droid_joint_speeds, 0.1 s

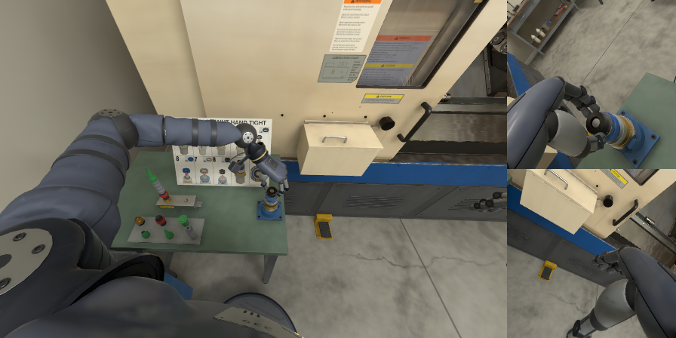R joints 5 67 19 130 71 -89 22, 423 -359 345, 0 0 -100, 98 17 0, 96, tips 15 -12 123, 21 106 124, 4 106 125, -13 107 122, -28 104 102. L joints 78 45 -98 98 109 -48 -53, 479 102 160, 1 -1 -100, 6 100 -1, 30, tips 15 -24 124, 24 -69 126, 6 -69 126, -10 -40 66, -21 -39 60. Torso joints 853. Base. Head 22 50. Camera 121 29 700, 60 24 -77, 37 -93 0

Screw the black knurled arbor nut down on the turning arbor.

[0.01, 0.01, -0.02, 0.01, 0.00, 0.00, 0.01, 0.00, 0.000, 0.000, 0.000, 0.000, 0.000, 0.000, 0.000, 0.000, 0.000, 0.000, 0.000, 0.000, 0.000, 0.000, 0.000, -0.04, -0.03, 0.06, -0.08, 0.11, -0.13, -0.22, 0.85, 0.006, -0.028, -0.004, 0.001, 0.020, -0.003, 0.000, 0.016, -0.003, 0.000, 0.000, 0.000, 0.000, 0.000, 0.000, 0.000, 0.000, 0.000, 0.00, 0.00, 0.00]
